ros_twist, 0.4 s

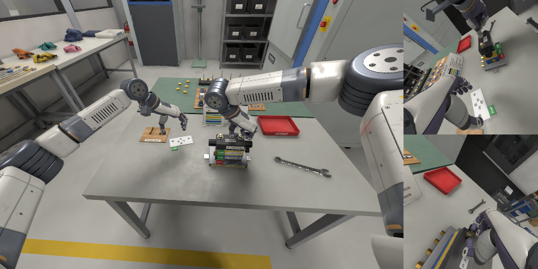R 550 -175 121, 0 0 -100, -4 -100 0, 9, tips 17 30 106, 17 64 108, 6 44 74, -10 40 66, -21 39 60. L 622 94 110, 0 0 -100, -33 94 0, 70, tips 15 -4 125, 21 -90 126, 4 -90 125, -12 -90 122, -27 -91 109. Base. Head -2 43. Camera 133 -3 533, 73 -3 -68, -4 -100 0

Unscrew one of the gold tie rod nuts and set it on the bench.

right_twist: {linear: {x: 0.001, y: 0.003, z: 0.002}, angular: {x: -0.01, y: 0.00, z: -0.43}}
right_gripper: {position: 0.006}
right_thumb: {thumb_x: 0.000, thumb_y: 0.000, thumb_z: 0.000}
right_index: {index_x: 0.001, index_y: 0.000, index_z: -0.001}
right_middle: {middle_x: 0.000, middle_y: 0.000, middle_z: 0.000}
right_ring: {ring_x: 0.000, ring_y: 0.000, ring_z: 0.000}
right_little: {little_x: 0.000, little_y: 0.000, little_z: 0.000}
left_twist: {linear: {x: 0.000, y: 0.000, z: 0.000}, angular: {x: 0.00, y: 0.00, z: 0.00}}
left_gripper: {position: 0.070}
left_thumb: {thumb_x: 0.000, thumb_y: 0.000, thumb_z: 0.000}
left_index: {index_x: 0.000, index_y: 0.000, index_z: 0.000}
left_middle: {middle_x: 0.000, middle_y: 0.000, middle_z: 0.000}
left_ring: {ring_x: 0.000, ring_y: 0.000, ring_z: 0.000}
left_little: {little_x: 0.000, little_y: 0.000, little_z: 0.000}
cmd_vel: {linear: {x: 0.000, y: 0.000}, angular: {z: 0.000}}
head: {pan: 0.00, tilt: 0.00}
